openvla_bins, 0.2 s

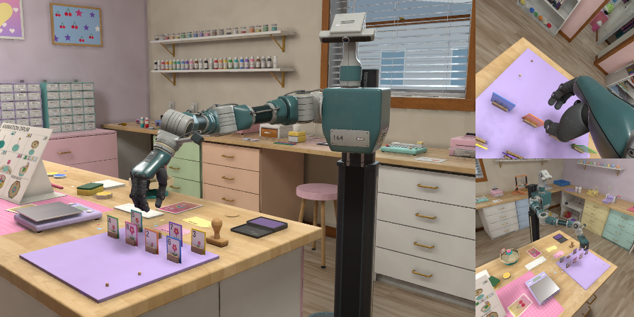R -220 117 1257, 1 99 16, -68 12 -72, 26, tips 14 26 124, 24 67 125, 7 67 125, -10 40 66, -21 39 60. Base. Camera 459, 0 -99 -16

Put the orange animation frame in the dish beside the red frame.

128 152 130 128 128 128 70 128 128 128 128 128 128 128 128 128 128 128 128 128 128 128 128 128 128
